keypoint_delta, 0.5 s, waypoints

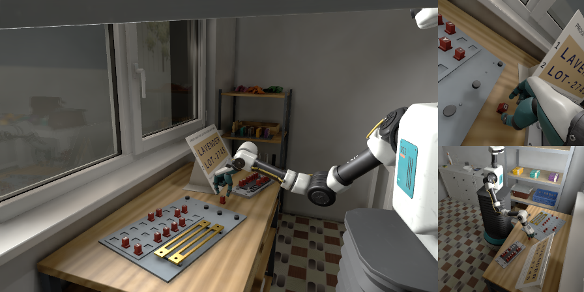R 26 490 1114, 0 100 0, -81 0 59, 22, tips 15 21 124, 15 72 126, 7 44 74, -10 40 66, -21 39 59. Base. Camera 544, 0 25 97, 100 -2 0

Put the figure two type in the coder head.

R500527500489500509511500492t500508500i501487500m500500500r500500500l500500500 B500500500
